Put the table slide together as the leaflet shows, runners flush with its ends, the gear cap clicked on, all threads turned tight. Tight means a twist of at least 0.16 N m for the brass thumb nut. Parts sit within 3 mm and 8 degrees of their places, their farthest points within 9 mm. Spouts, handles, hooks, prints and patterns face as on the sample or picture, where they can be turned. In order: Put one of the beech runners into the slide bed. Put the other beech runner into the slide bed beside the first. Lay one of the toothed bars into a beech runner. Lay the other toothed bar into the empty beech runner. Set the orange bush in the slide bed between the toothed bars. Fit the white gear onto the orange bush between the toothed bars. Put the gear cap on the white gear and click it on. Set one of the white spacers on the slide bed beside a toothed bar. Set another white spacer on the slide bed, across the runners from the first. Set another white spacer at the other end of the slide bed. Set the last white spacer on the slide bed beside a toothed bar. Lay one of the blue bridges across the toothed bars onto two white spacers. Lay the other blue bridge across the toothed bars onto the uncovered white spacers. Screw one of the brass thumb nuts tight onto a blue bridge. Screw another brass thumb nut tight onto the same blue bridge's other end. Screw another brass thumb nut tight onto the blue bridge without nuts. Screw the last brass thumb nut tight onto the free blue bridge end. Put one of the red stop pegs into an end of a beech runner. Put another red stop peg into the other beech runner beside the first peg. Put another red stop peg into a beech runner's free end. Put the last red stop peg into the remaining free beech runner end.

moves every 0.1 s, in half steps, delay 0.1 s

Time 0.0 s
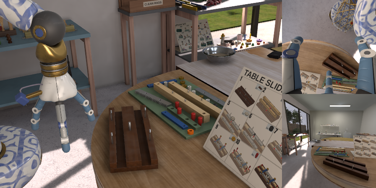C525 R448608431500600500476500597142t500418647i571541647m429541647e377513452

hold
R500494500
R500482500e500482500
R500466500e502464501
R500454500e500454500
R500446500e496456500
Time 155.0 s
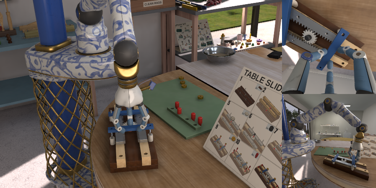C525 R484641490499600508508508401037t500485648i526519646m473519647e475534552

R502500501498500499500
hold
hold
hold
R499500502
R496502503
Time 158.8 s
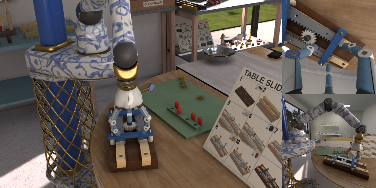C525 R484643490500600507508507401074t500458646i540523647m460523647e475534552

R500498500t500501500i499499500m501499500
R503492504t500506500i496497500m505497500
R505482507499496502500t500512500i491495500m509495500
R519478525499486502500t500512500i490494500m510494500
R538478548500476500500t500512500i489494500m510494500
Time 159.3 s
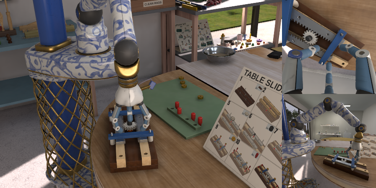C525 R486640493499600507512507401054t500468646i532518647m468518647e475531554

R554486570500468500500t500505500i489494500m511494500
R566494582498460499500t500505500i495498500m506497500
R570502589498456499500t500503500i495497500m505497500
R570506589498456499500i497498499m503498499
R570510589500458500500t500500501i499499500m501499500
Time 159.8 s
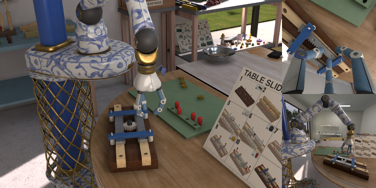C525 R502639513497600504546505411034t500476646i522513647m478513647e482522566

R571512590500458500500t500503499i496498498m504498498
R570512589499456497500t500499500i499500500m501500500
R570512589499458497500t500501500
R570512589499458497500t500499500m499500501
R570514589500456500500
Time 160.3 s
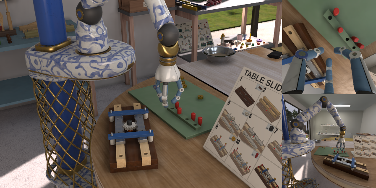C525 R519642534497600502573504432031t500476647i520512646m480512646e487519574

R568514588501456498500
R568514588499458497500
R570514589499458497500
R570514589501458498500
R570516589501458498500
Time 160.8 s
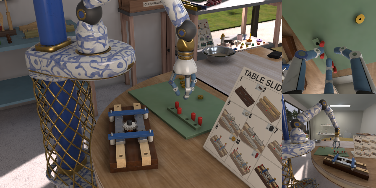C525 R538646556498600500594502465032t500476646i520512646m479512647e496520584

R568518588500458496500
R563520581500460496500
R556520571501464498500
R541520552501474498500
R526518533501484498500
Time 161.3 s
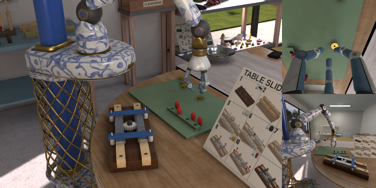C525 R555652578499600500600501501032t500476646i520512646m479512647e506526593

R511512514
hold
hold
hold
R497512496
R498526495
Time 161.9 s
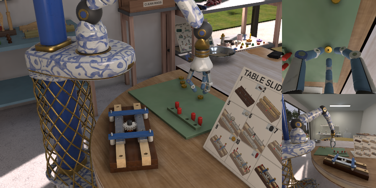C525 R556653580499600500600501504032t500476646i520512646m479512647e507528594

R498530495
R499526497
R498520499
R500514500
R500508500
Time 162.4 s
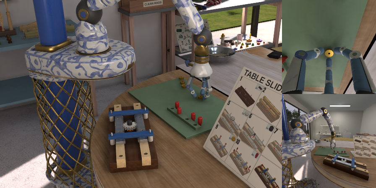C525 R556660579499600500600501504032t500476646i520512646m479512647e510532593

hold
hold
hold
Rt500504500i497498500m504498500
hold
Rt500504500i496498500m504498500
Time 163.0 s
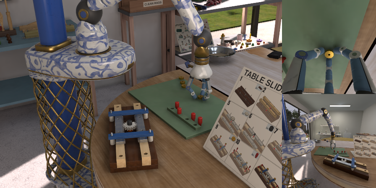C525 R556661579499600500600501504027t500479646i518511646m481511647e510533592

Rt500504500i496498500m504498500
Rt500504500i496498500m504498500
Rt500504500i496497500m502499500
Rt500502499i496497498m505497498
Rt500508496i489493493m512493493
Rt500513493i482490489m519489489
Rt500514492i482490489m519490488
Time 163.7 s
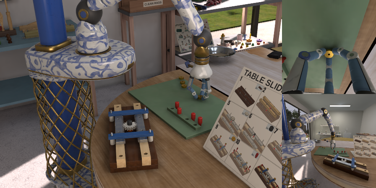C525 R556661579499600500600501504020t500482647i515509646m484509647e510533592

Rt500514493i483490490m518490489
hold
Rm517489490
Ri484489490
hold
R498494499500498500500
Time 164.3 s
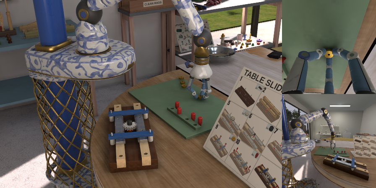C525 R556661579499600500600501504018t500483646i514509646m486509646e510533592

R496484496500496500500
R484472487500482500500
R464462473500462500500
R445458457500442500500
R430460443500428500500
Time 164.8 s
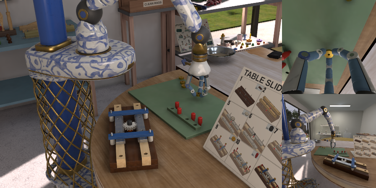C525 R552656576500600500598500518018t500483646i515509646m486509646e506528590

R424464437501418498500
R419468435501412498500
R417472434500410500500m516489490
R418474432497410501500
R418476432498410499500
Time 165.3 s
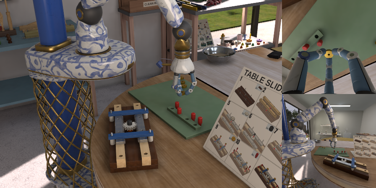C525 R532647560500600500562500579018t500483646i514509646m486509646e487518575

R417476434500410500500e418484459
R417478434500412500500
R418480432498412499500
R420486435498414499500
R429490442497422501500
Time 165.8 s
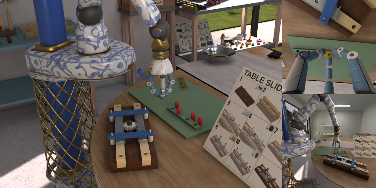C525 R510641543500600500486500599018t500483646i514509646m485508646e465514564

R446498455499440502500
R467504472500462500500
R482508487500480500500
R494504495
hold
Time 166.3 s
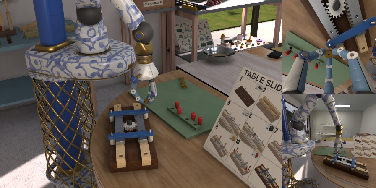C525 R498641533500600500443500582018t500483646i514509646m485508646e452516558

hold
Rt500514493i485489491m515488491
R498500499
R496502496
R495504493
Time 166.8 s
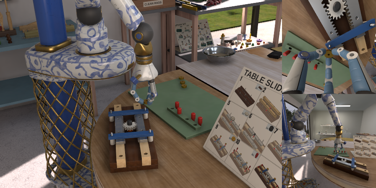C525 R497641533500600500442500582018t500483646i514509646m485508646e452516558

R493506492499500502500
R493506492
R495506493
R496506496i485488491m517490490
R499508497
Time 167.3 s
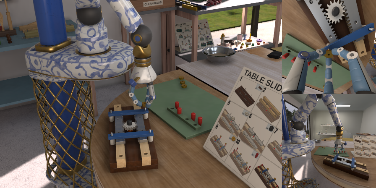C525 R496643531499600500442500582018t500483646i514509646m485508646e452517557

R500508500
R500508500
R500508500
R500510500
R500510500m515489491
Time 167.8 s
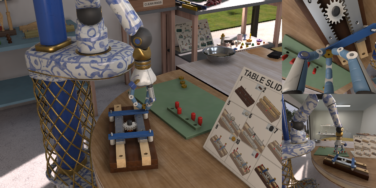C525 R496645531499600499442500582018t500482646i515508646m485508646e453518556

R500508500
R500504500
hold
R500500500
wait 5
R500500500500520500500
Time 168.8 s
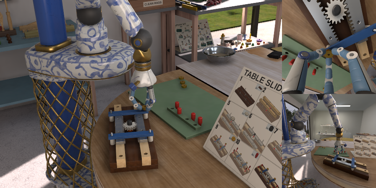C525 R496646531499600499442500582018t500483646i515508646m485508646e453519555

R500500500500564500500
R498502499500600500500
R498502499500612500500
R498502499500614500500
R498502499500614500500
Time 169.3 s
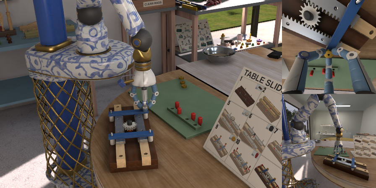C525 R496646531499600499519501598018t500483646i514508646m485508646e460517560

R498500499500616500500t500515492i485489491m515488490
R497502501500616500500
R497502501500614500500
R497500501500614500500
R497500501500616500500
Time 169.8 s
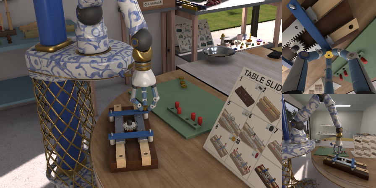C525 R496646531499600499590501544018t500483645i514509646m484508646e467515564

R497502501500616500500
R497502501500614500500
R499502502500614500500
R497502501500616500500
R497502501500614500500
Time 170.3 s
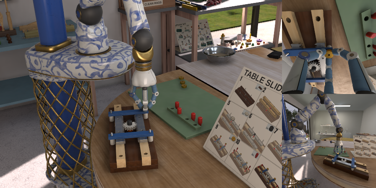C525 R496646531499600499584500445018t500483645i514509646m484508646e476515570

R497502501500614500500
R497502501500614500500
R497502501500616500500
R499502502500614500500
R499502502498614499500
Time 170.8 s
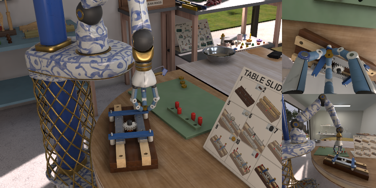C525 R497646530499600499485499401018t500483645i515509646m485508646e486517576

R497502501498614499500
R497502501498614499500
R497502501500614500500
R497502501498614499500t500514493i485488490m516490491
R500502500498614499500
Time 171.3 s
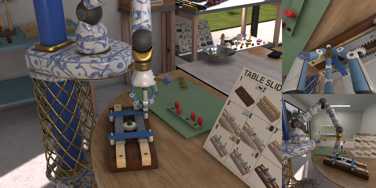C525 R497646531500600499412499452018t500482646i515508646m485507646e493519581

R500502500497616501500
R500502500499616502500
R498502499497616501500
R498502499498614499500
R498500499498612499500t500515493i486490491m515489491
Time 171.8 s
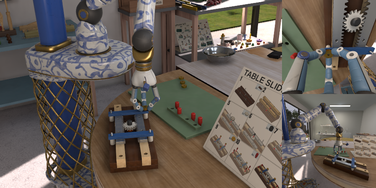C525 R497646531499600498420500559018t500482646i514507645m485508646e503525589

R498500499500614500500
R498502499499594502500
R498502499499552502500
hold
hold
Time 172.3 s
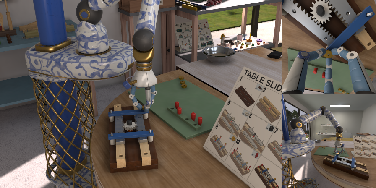C525 R497646531499600499471501596018t500482646i514508645m485508646e508530592

R498500499500496500500t500512494i489491493m512491493
R496500498500492500500t500505498i496496498m505496498
R496502498500486500500t500499500i501500500m499500500
R498500499502472501500i501500500m499501500
R497500501503436499500t500498500i502500500
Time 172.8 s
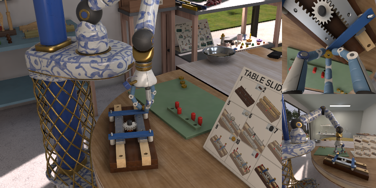C525 R497646531499600499465501594021t500481646i515509646m483508646e507529592

R498500499503400499500t500498500i502500500m499501500
R497500501503382499500t500496500i504501500m498502500
R502500501503380499500i503501500
R502500501503380499500
R500498500501378498500i502501500m498501500
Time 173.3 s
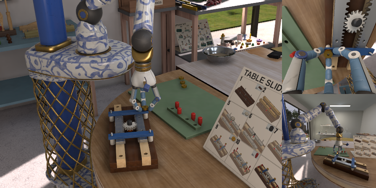C525 R497646531500600500404500530028t500477646i518510646m481510646e501524586

R500498500501378498500i502501500m498502500
R500498500500380500500
R500500500500380500500t500499501i502501501
R500498500501380498500
R500498500501378498500
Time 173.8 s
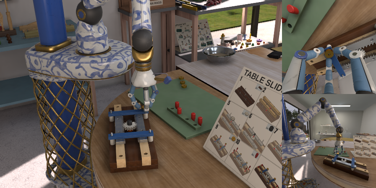C525 R497646531500600500430500429032t500476646i521512646m479512646e491519580

R500498500500380500500
R500500500500380500500
R500500500501378498500
R500500500501378498500
R500500500500380500500e473496482
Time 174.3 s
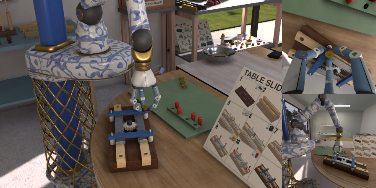C525 R496646531500600500541500409033t500475647i521512647m479512646e480515572

R500498500500380500500
R500498500500380500500
R500498500500380500500
R500500500500380500500
R500500500500380500500
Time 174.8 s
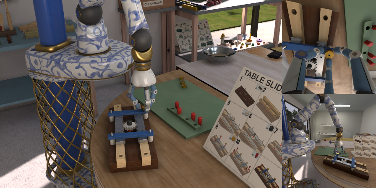C525 R496646531500600500599500483033t500475647i521512647m479512646e474515568

R500500500501378498500
R500498500501378498500
R500498500498380499500
R499500502498380499500
R499500502498380499500
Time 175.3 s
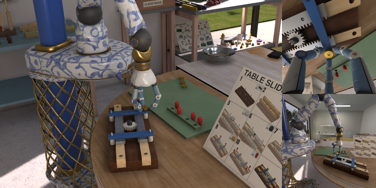C525 R496646531500600500560500580033t500475647i521512647m479512646e464515562

R500500500500380500500
R500498500500380500500
R500498500499382497500
R500498500499388497500
R500500500498428499500
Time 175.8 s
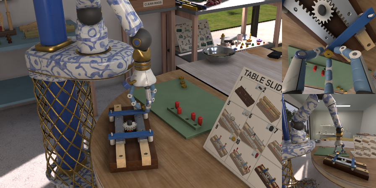C525 R496646531500600500450500586033t500475647i521512647m479512646e453519555

R498502499500472500500
R499500502
hold
R500500500t500503500i497499500m502499500
R502502496t500506500i495498500m504498500
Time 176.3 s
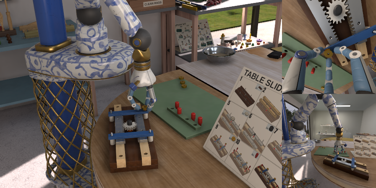C525 R495646531500600500439500579032t500476647i521512647m479512646e451520555

R500502496500502500500
R499502497500514500500t500506500i495497500m504498500
R498500499500532500500t500506500i496497500m504498500
R500500500500564500500t500501500i496497500m504498500
R500500500502594501500t500504498i496498498m504497498
